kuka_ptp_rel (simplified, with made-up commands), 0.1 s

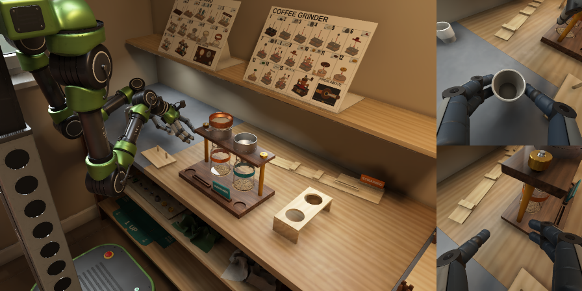R joints -32 -5 126 -30 -75 150, 494 -144 942, 39 -61 -69, -79 -61 9, 65, tips 0 -41 145, 12 40 147, -12 41 147. L joints 2 4 103 64 -110 37, 527 53 888, 44 -63 -64, -82 -58 0, 44, tips 0 30 145, 12 -31 147, -12 -31 147. Torso joints 597. Base. Camera -250 -1098 1623, 58 62 -52, 73 -68 0

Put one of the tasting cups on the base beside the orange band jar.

R: PTP_REL {A1 2.01, A2 2.11, A3 -2.88, A4 5.78, A5 3.18, A6 -2.91}
R: GRIP(64.9)
L: GRIP(29.4)
